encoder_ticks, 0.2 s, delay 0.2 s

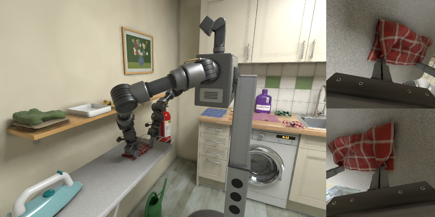R joints 68 -1 -114 75 -39 -13 -22, 472 84 907, 8 38 -92, 5 -92 -38, 2. L joints 71 43 -119 92 -29 -3 -47, 480 258 906, 9 -38 -92, -2 -93 37, 2. Torso joints 948. Base. Camera -136 1072 1451, 44 -87 -23, -89 -45 -1
2823,2042,756,2898,1609,1900,1802,2,2860,2541,699,3093,1713,2019,1515,2,948,0,0,2048

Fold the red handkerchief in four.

2825,2042,756,2898,1603,1901,1803,12,2861,2543,699,3091,1713,2022,1513,17,947,0,0,2048
